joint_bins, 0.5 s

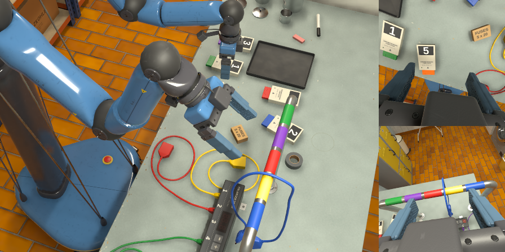R joints 18 47 111 5 -109 -3, 668 -383 617, 74 -14 -66, -19 -98 0, 94. L joints -6 27 77 0 -105 6, 593 166 222, 0 0 -100, 0 -100 0, 94. Torso joints 802. Camera 665 -953 1427, -10 57 -81, 99 17 -1

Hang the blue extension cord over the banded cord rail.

129 126 135 130 128 127 254 128 128 129 128 128 128 255 128
